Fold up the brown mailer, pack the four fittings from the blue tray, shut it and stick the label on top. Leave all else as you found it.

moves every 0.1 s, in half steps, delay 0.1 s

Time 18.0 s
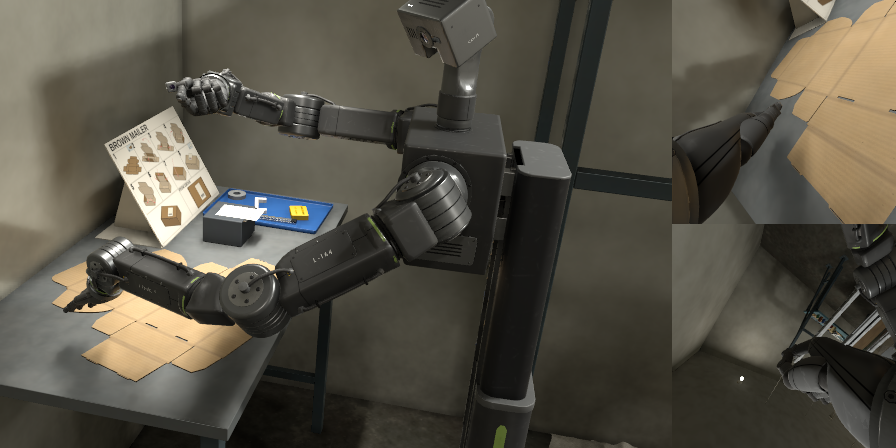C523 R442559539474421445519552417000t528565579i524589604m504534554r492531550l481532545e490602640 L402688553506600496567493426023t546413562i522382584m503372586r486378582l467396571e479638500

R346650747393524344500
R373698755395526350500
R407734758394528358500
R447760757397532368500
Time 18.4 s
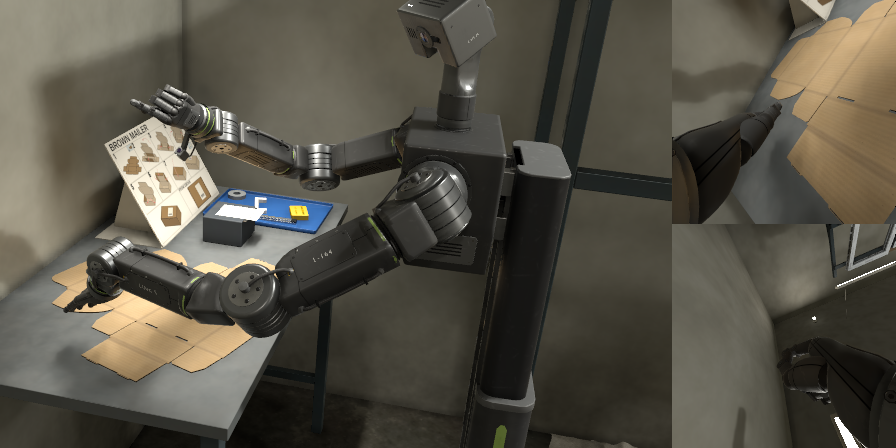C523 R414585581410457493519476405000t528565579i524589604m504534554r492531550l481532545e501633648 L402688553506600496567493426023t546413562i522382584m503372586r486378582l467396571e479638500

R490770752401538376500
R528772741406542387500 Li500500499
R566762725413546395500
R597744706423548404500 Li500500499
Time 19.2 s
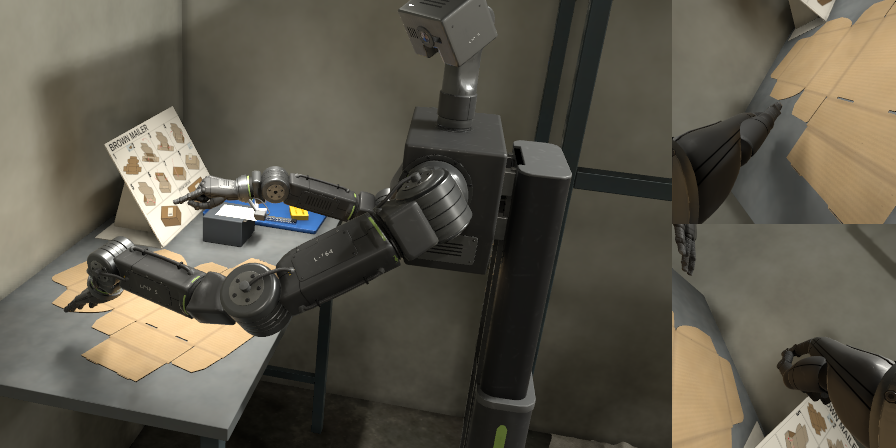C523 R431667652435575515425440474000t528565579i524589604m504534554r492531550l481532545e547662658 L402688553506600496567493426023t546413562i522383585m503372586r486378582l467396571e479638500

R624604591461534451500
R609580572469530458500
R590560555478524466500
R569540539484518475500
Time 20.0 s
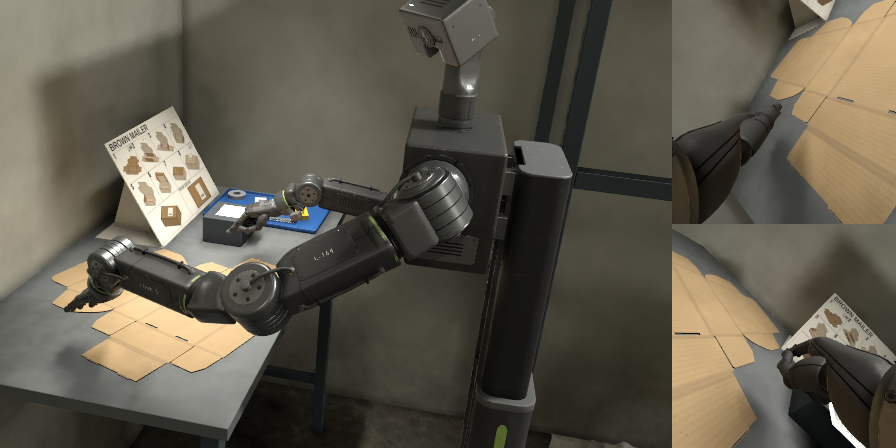C523 R459690671469595503406469510000t528565579i524589604m504534554r492531550l481532545e569661661 L402688553506600496567493426023t546413562i522382585m503372586r486378582l467396571e479638500

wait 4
R502498498
hold
R504498496
hold
R502498498
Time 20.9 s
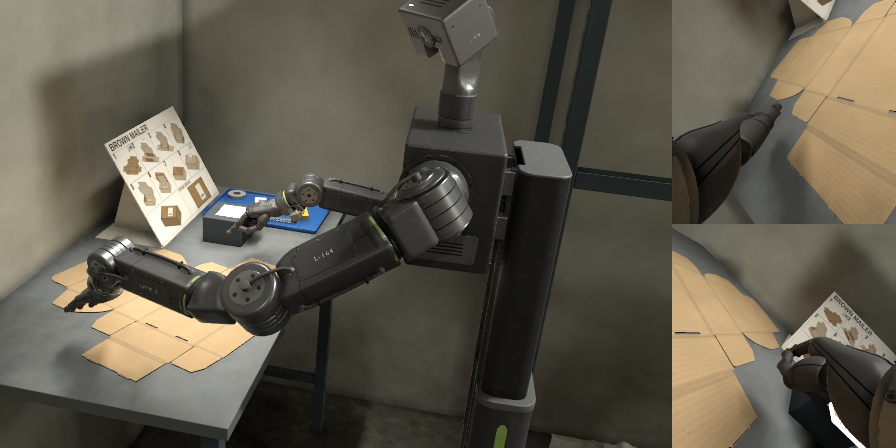C523 R459690671469595503405469510000t528565579i524589604m504534554r492531550l481532545e569661661 L402688553506600496567493426023t546413562i522382584m503372586r486378582l467396571e479638500

hold
hold
R508544499 L508544499
R516584499 L514584501
R522604496 L518606497502502500500
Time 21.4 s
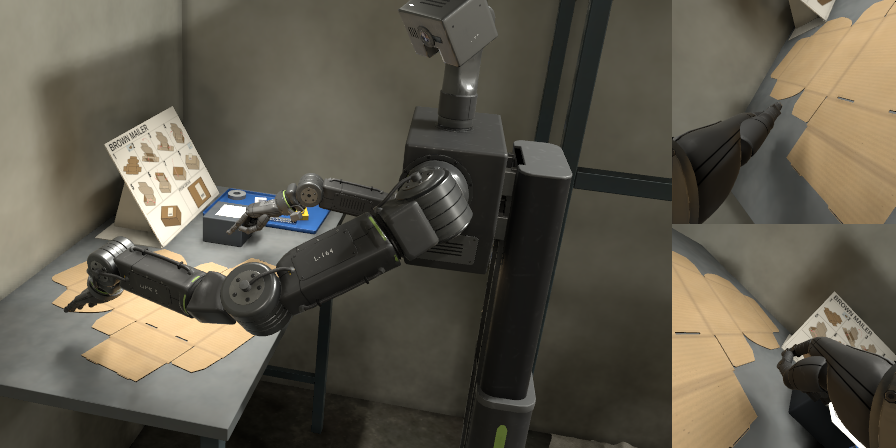C523 R459691671469595503405469510000t528565579i524589604m504534554r492531550l481532545e569661661 L402689553506600496567493426023t546413562i522382584m503372586r486378582l467396571e479638500

R521590493500502500500 L518592495504502502500i500500499
R521570491 L519574489506502502500
R519556487500504500500 L519560487506502502500i500500499
R521536486 L527540482i500497496
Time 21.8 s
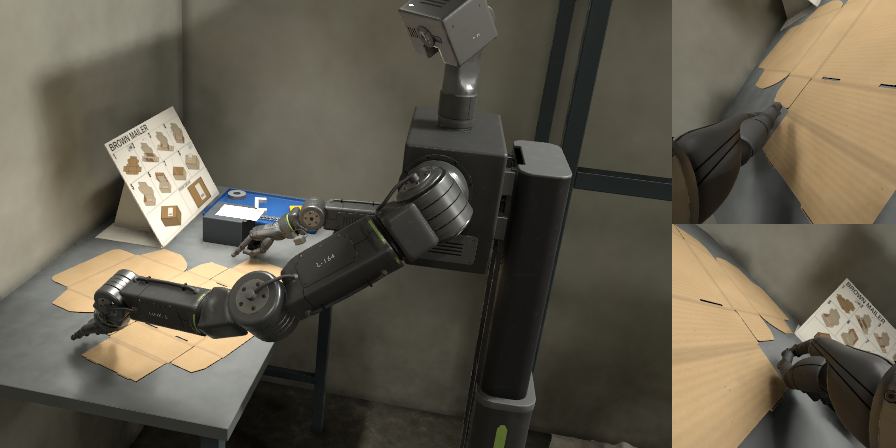C523 R462707670469595503405469511000t528565579i524589604m504534554r492531550l481532545e571664657 L405705553506600498566495425022t546413562i522383586m503372586r486378582l467396571e482644504

R521518486i501503498 L538520475
R523510482500500498500i501499499 L557510460500496500500i501498497
R522508478500496498500i501495500 L572506449498492498500i502499498m501501502
R520506469500488496500t500499502 L584506442498488498500m501501502
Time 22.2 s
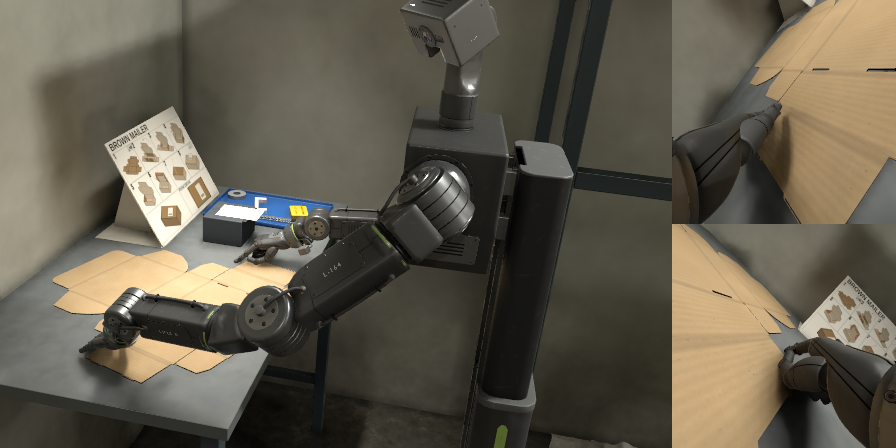C523 R466710669468595503406468512000t527566578i523596601m504534554r492531550l481532545e574665654 L410709549504600500566498425025t546413562i521380582m503369583r486378582l467396571e486648498

R519506463502482496500t500498503i502494501 L593504439498488498500m501502503r499499499
R515506459500476496500i502495500 L595504437498488496500i501503502m500504505
R515506455500474498500t501497504 L595502437498488496500i502501499r500501500e567500405
R513506453500472498500 L593502437498486496500i502503502m500505505r500500499e567492409
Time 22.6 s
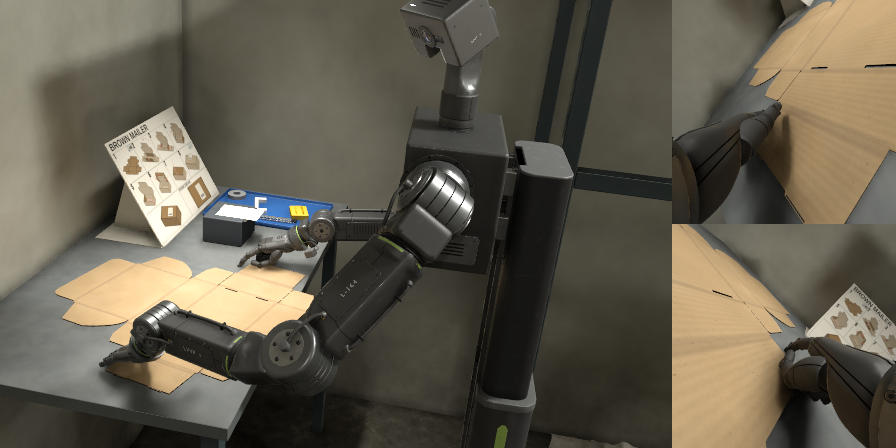C523 R468710663468595502405468505000t527567577i524595600m504534554r492531550l481532545e577663656 L423710540503600501571498430026t546413562i522379581m504368583r485377581l467396571e498652481

R513506453500472498500t501496505i501495501 L595504437498486496500i502500498m500505505r500501500
R513504453500472498500i501494502 L595504437498486496500i501500497m500504504
R515506455500474498500t502495505 L595504437498486496500i501499496m500504505
R517506461500478498500t502495505i500494503e501482520 L593504439498486496500m500504505r500500501
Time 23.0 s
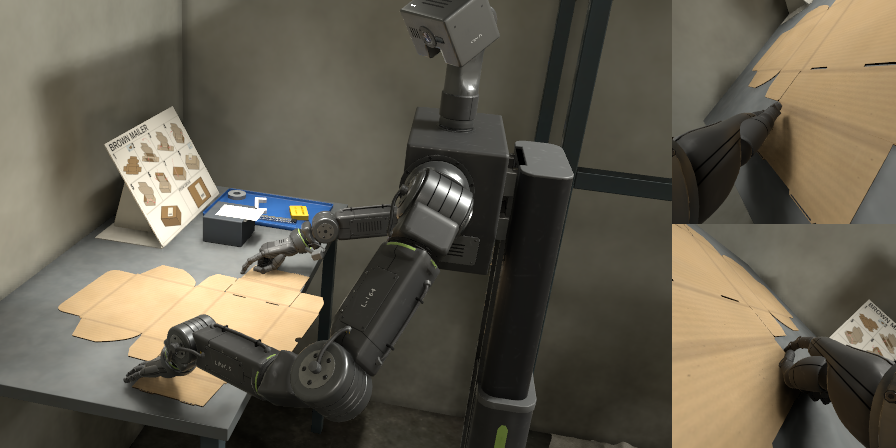C523 R470710656468595497406468491000t527567578i525593599m504534554r492531550l481532545e578659662 L438710530503600501577499436026t546413562i523379581m504370583r485378581l467396571e509651466

R518506469500484496500t502495505e503488510 L588502442498488496500i501498495
R522506478t501495505e510494503 L578502452498492496500i500498499m500506507r500500501
R521506486t501495505i500494503 L565502467498494496500i499501503m500507508
R517506491502498498500t501495505 L543502481i499502505r500500499
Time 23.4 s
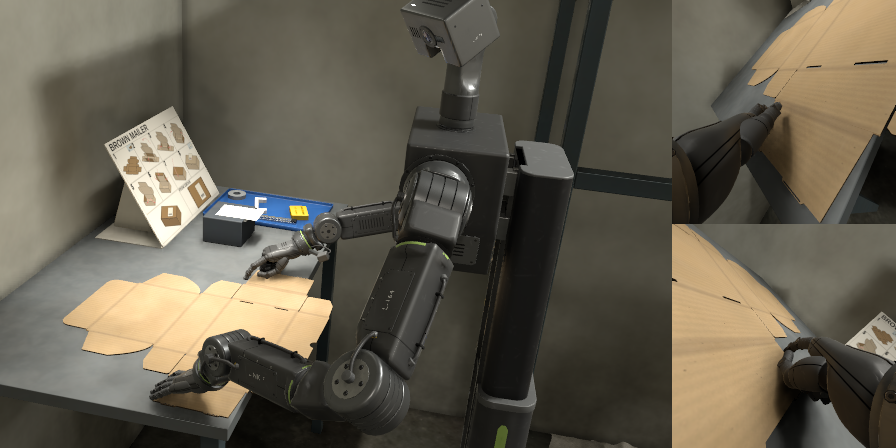C523 R473710651469595493407468482000t528566579i524593600m504534554r492531550l481532545e579656665 L452710520503600502581498441027t546413562i524377576m504369583r485377581l467396571e521646455

R510506497 Lm499508508r501502502
Rt500495505i500493503 Lm500508509r500501501
Ri500493503 Lm500508509
Li499501502
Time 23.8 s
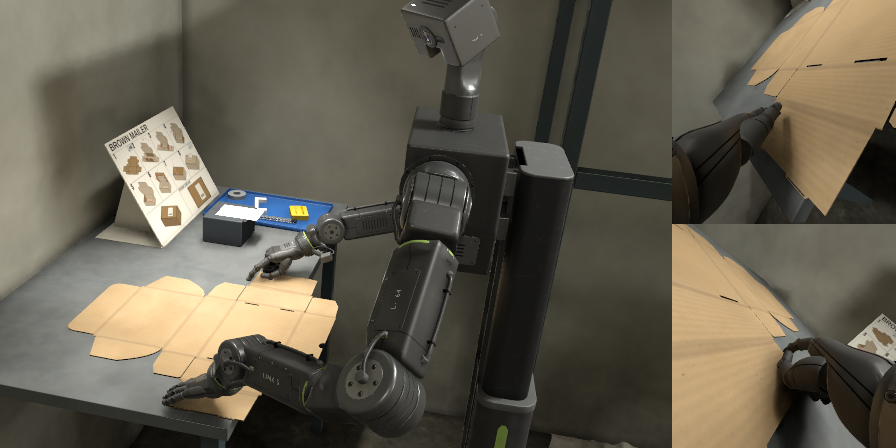C523 R474710650469595494407468481000t528566579i524594601m504534554r492531550l481532545e580656665 L457710518503600502582498442026t546413562i523379580m504369583r485378582l467396571e524644452

Ri500492503 Lm500509509
R513496487500496496500i500492503 L488490501502510496500i499501501
R529474466502490494500 L460464505508524497500i499503503m500509510
R549462433503482492500t500496503i500492503 L431452509514538499500i499501501m500509509
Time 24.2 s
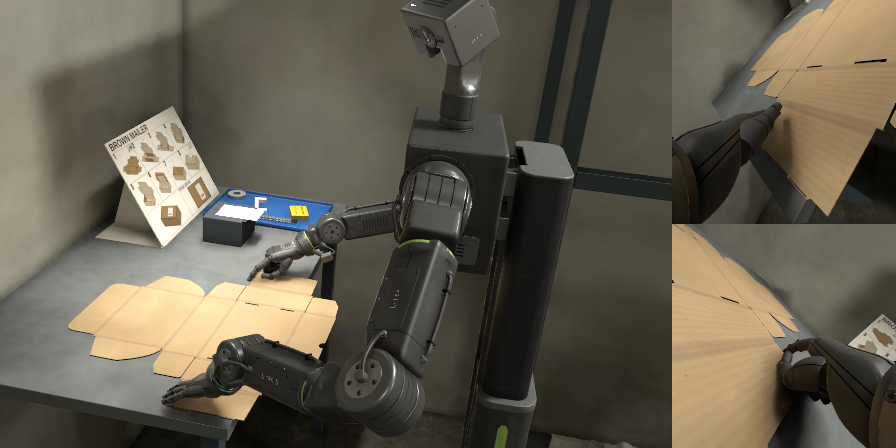C523 R475710649469595493407469481000t528564581i524592602m504534554r492531550l481532545e580656665 L456709518504600503580498440024t546413562i522380583m503372586r485378582l467396571e524644452

R563462404505476492500t499500499 L413458510520542505500i500501500
R573474383505472492500t499503497i500501500 L405474511521542512500i501497496m500496496
R579484373505472490500t500504496i500505498 L403486511523540516500m500493493
R582488370503472490500i500505498 L403490511523540518500m500493493
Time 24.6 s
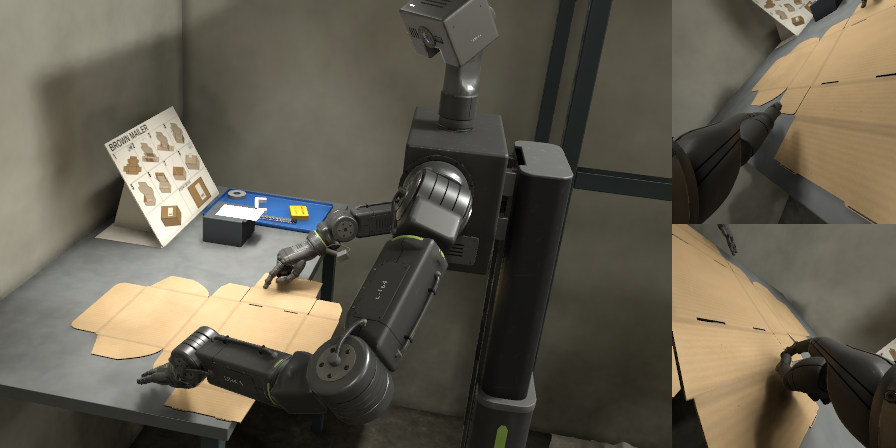C523 R485705634474596492409473468000t527563581i524587604m504534554r492531550l481532545e587655663 L442703520503599512564507424020t546413562i522383586m504376591r485378582l467396571e514641454

R580488369503472490500i500504498 L403492511523540518500
R580488367503470490500 L421494512519532515500
R580490369503470490500 L451496510513520511500
R577492373503470490500
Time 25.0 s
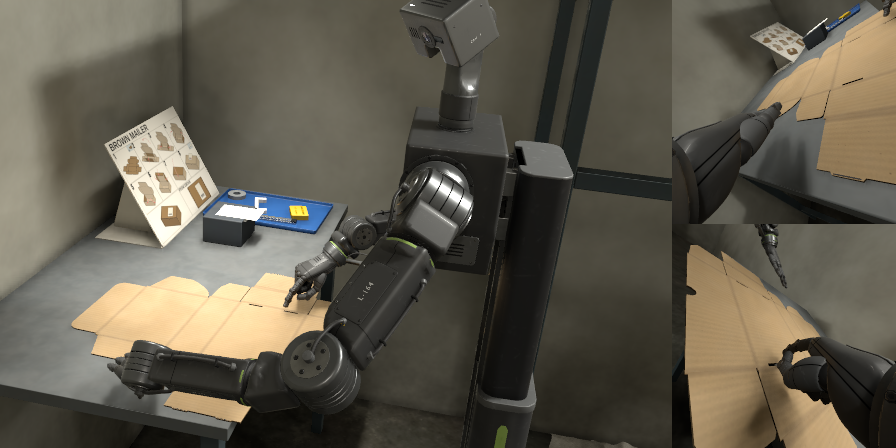C523 R498703613481598491414479453000t528565579i524592602m504534554r492531550l481532545e593656657 L427702522499597524546522414023t546413562i522382585m503371586r485378582l467396571e504646465

R571498381503472490500
R555512406503478492500
R533534438503484492500e499522464
R512546469e494518477
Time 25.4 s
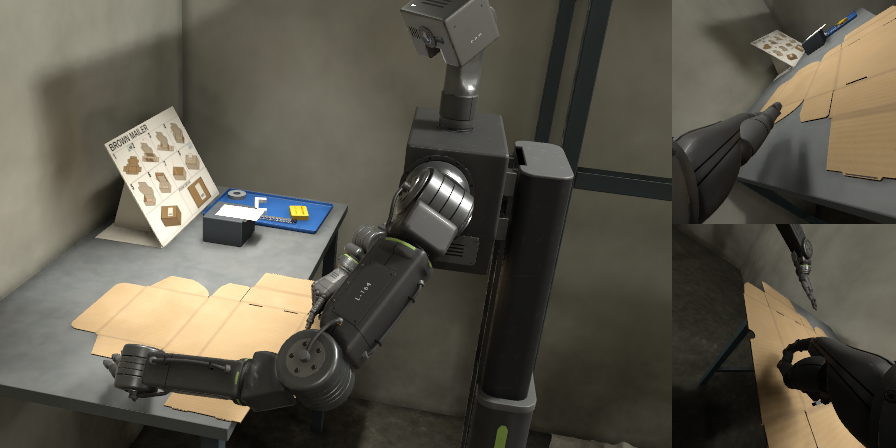C523 R509703594487599491421484441000t528565579i524592602m504534554r492531550l481532545e597659650 L426702523497597526543524413023t546413562i522382585m503371586r485378582l467396571e502647468

R501550490e489512487
R498548498
R498546502
R500538502 L496504524504506500500
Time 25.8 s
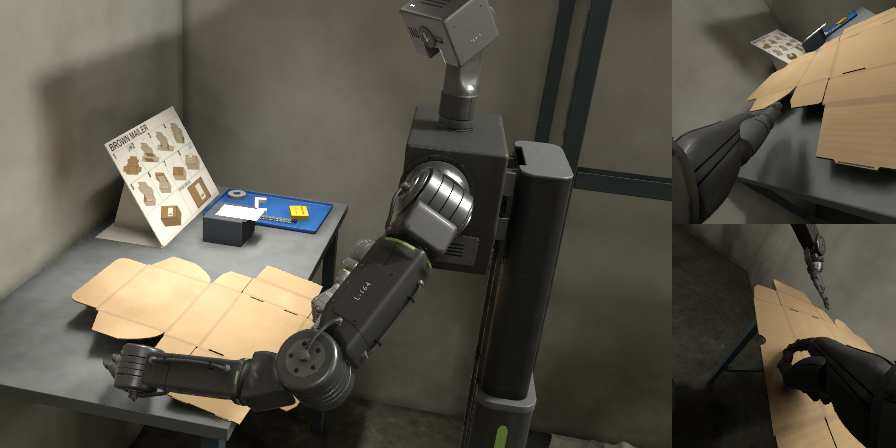C523 R509711592489599491422486439000t528565579i524593602m504534554r492531550l481532545e596662647 L425702523497597526543524413023t546413562i522382584m503371586r485378582l467396571e502647468

L485512569512520499500
L476520613520530499500
R500504502i500499501 L474524638522534500500
L483520645518530499500i500501500
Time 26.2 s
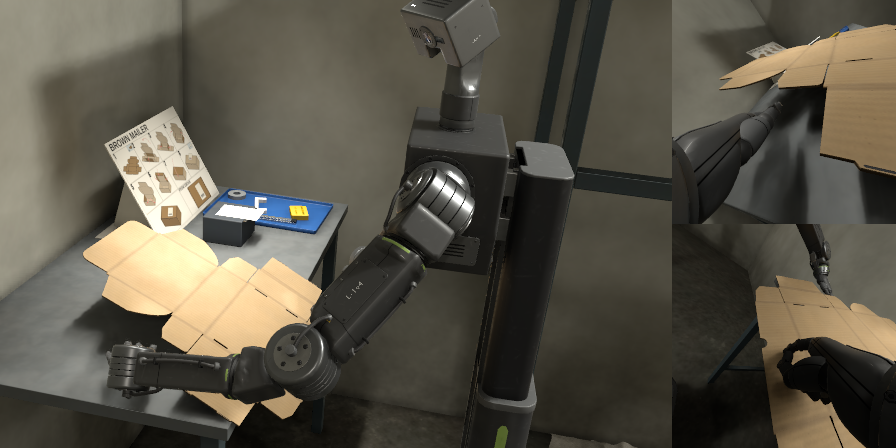C523 R509715592489599491422486439000t528565579i525593601m504534554r492531550l481532545e595662647 L423704534501594533534530411023t546413562i522382584m503371586r485378582l467396571e497649476

L497514644512524501500
R504494500 L509510617506516500500
R504482498i499500500 L515510573i500496495
R504472498 L516512531
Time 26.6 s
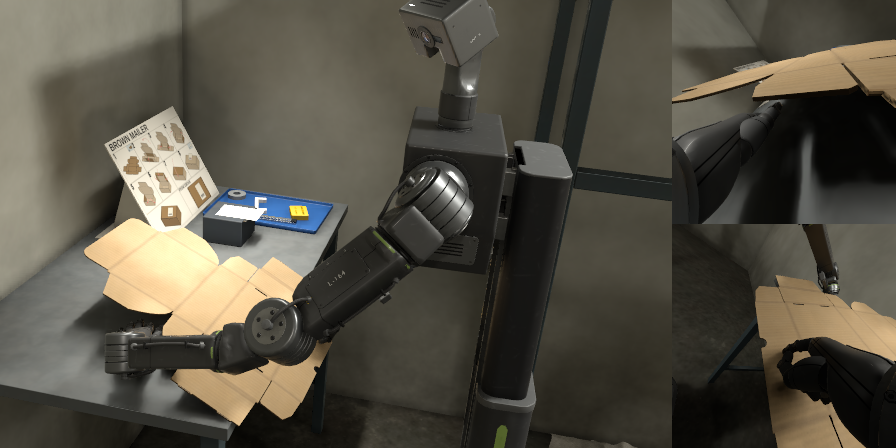C523 R509715592489599491422486439000t528565579i525593602m504534554r492531550l481532545e595662647 L422707557506592539522537410022t546413562i522385587m503371586r485378582l467396571e488651497

R502466498i498500500 L516514507
R498462498 L514514499
R492456497i499499500 L514512497
R474454496500510500500i500499500 L512510499i501497496
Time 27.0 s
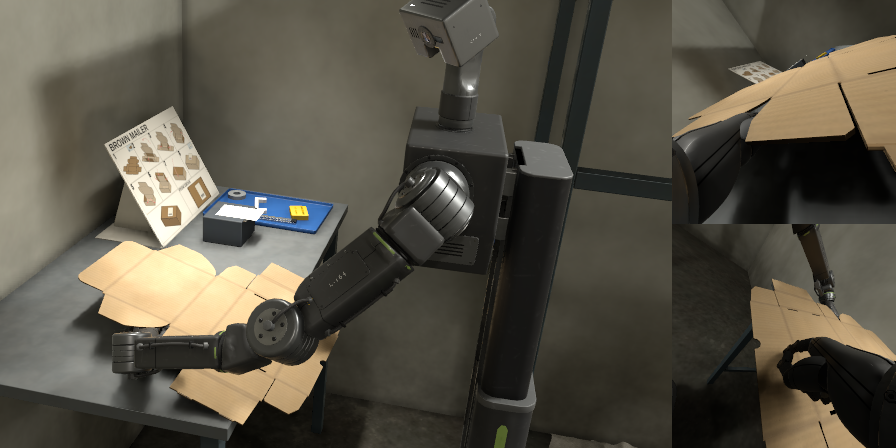C523 R509710592489599491422486439000t528565579i523593602m504534554r492531550l481532545e595662647 L424710559506592539522537410023t546413562i522382585m503371586r485378582l467396571e489652500

R452454493500530502500i501500500
R427458489500544504500
R405466485498550506500
R389478486497542508500
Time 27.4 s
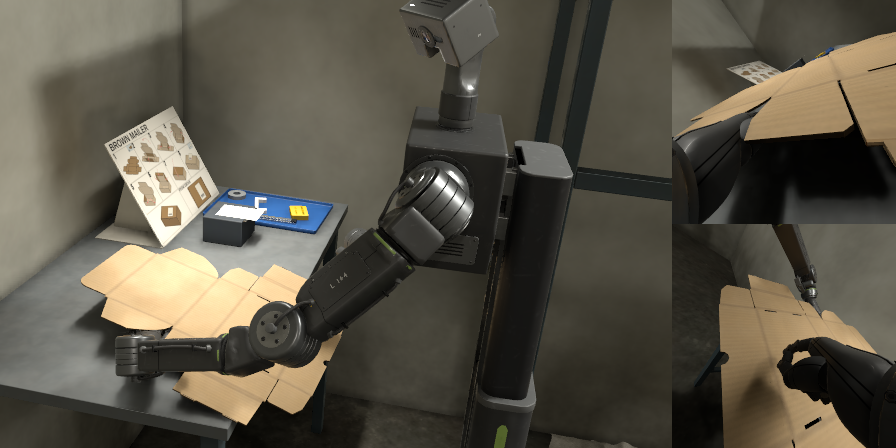C523 R500702591487599493414485452000t528565579i524593602m504534554r492531550l481532545e594666639 L425711559506592539522537410023t546413562i522382584m503371586r485378582l467396571e490653499

R379492487495530510500e411544431 Li500497496
R390508492e405532477 L502498500i500497495
R418524498500504506500e421520504 Li500497495
R448538502502498502500 Li500497495
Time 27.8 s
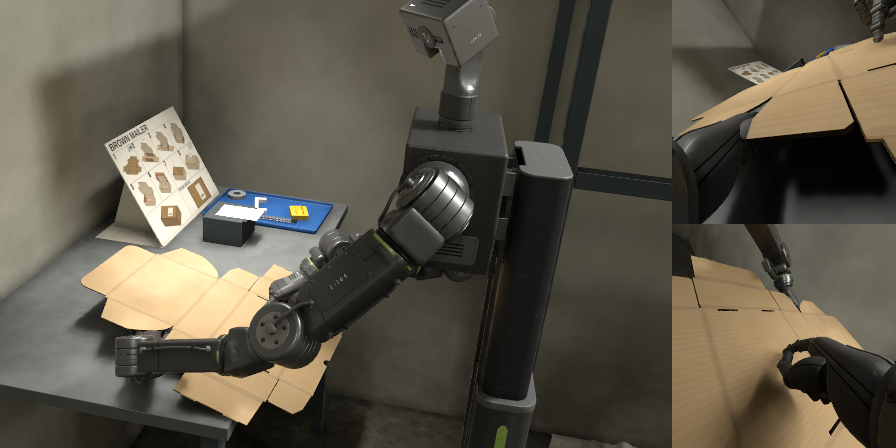C523 R481702589482598493408481467000t528565579i524593602m504534554r492531550l481532545e582674626 L425711558506592539522537410024t546413562i522381583m503371586r485378582l467396571e490653499

R470546504504494502500 Li500498495
R484544505 Lt501500500
Li500500498
R496524504i499498500 Li500499497
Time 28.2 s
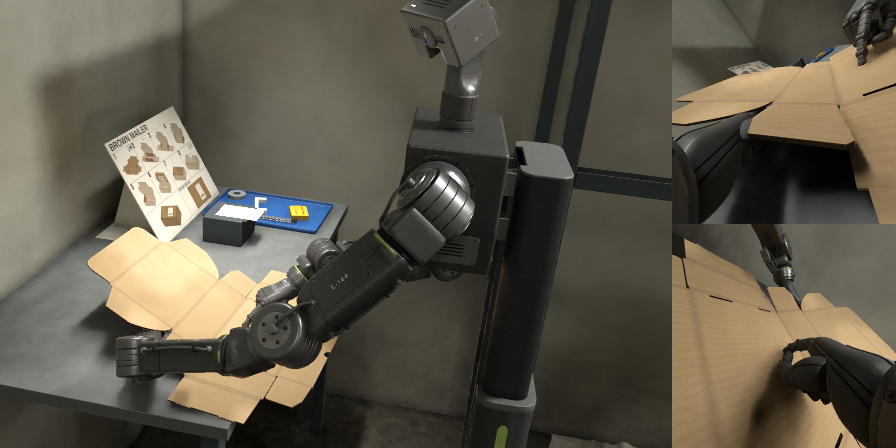C523 R476707589480598493409479465000t528565579i525595601m504534554r492531550l481532545e575675628 L426711558506592539522537410024t545412563i522379579m503371586r485378582l467396571e490653499

Ri498497501
Ri498496502 Li501500499
R502512500504500494500i498494503 Lt502500499
Lt503500499i501500501
